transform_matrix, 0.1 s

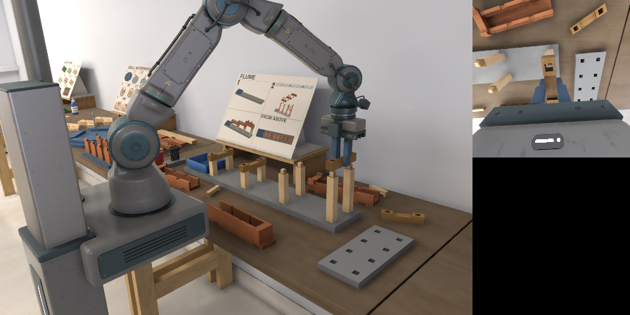R 535 -257 187, 0 0 -100, 0 -100 0, 21. Base. Camera -329 -837 548, 61 73 -32, 75 -66 -5
matrix: 1.000 0.001 -0.002 0.535 0.001 -1.000 0.002 -0.257 -0.002 -0.002 -1.000 0.187; gripper: 0.021
base: 0.000 0.000 0.000

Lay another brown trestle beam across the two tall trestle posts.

matrix: 1.000 0.001 -0.001 0.535 0.001 -1.000 0.001 -0.257 -0.001 -0.001 -1.000 0.181; gripper: 0.010
